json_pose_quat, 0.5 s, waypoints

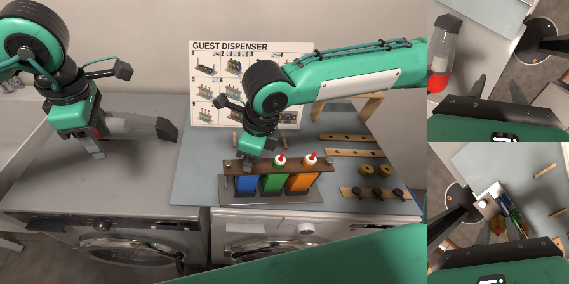R 391 -160 165, -1 0 -100, 82 -58 -1, 33. L 443 159 251, 0 0 -100, -100 -3 0, 54. Base. Camera 131 -16 568, 64 -13 -76, -20 -98 0
{"right": {"position": [0.391, -0.160, 0.165], "rotation": [0.000, -0.888, -0.459, 0.006], "gripper": 0.033}, "left": {"position": [0.443, 0.159, 0.251], "rotation": [0.001, -0.716, 0.698, 0.001], "gripper": 0.054}, "base": [0.000, 0.000, 0.000]}

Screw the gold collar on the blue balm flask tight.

{"right": {"position": [0.391, -0.161, 0.161], "rotation": [-0.001, -1.000, -0.006, 0.005], "gripper": 0.000}, "left": {"rotation": [0.002, -0.714, 0.700, 0.000]}, "base": [0.000, 0.000, 0.001]}
